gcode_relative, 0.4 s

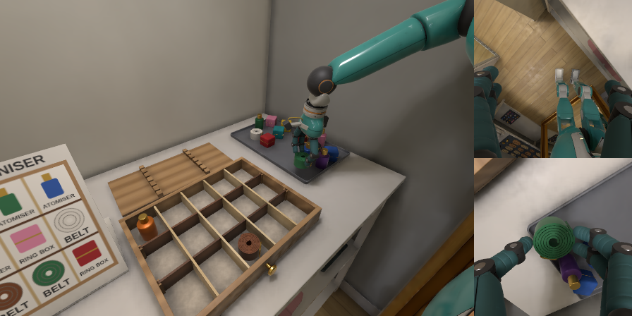R 236 -558 931, 3 -7 -100, 35 -93 8, 49, tips 0 -34 145, 12 32 147, -12 33 147. L 465 201 1060, 1 0 -100, 0 -100 0, 126, tips 0 75 145, 12 -74 147, -12 -74 147. Base. Camera 339 27 1323, 15 -80 -58, -98 -17 -2

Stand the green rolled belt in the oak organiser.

T1 G91 G1 X31.9 Y88.9 Z8.2 A-0.1 B-0.2 C0.5 S34.4
